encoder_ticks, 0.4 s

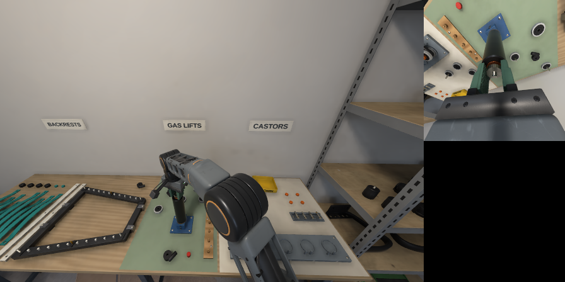R joints -39 33 78 0 69 -119, 467 336 245, 0 0 -100, 36 93 0, 26. Torso joints 512. Base. Camera 31 169 766, 87 2 -49, 2 -100 0
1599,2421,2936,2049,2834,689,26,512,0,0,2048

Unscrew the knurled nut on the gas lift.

1598,2418,2936,2047,2835,234,0,513,0,0,2048
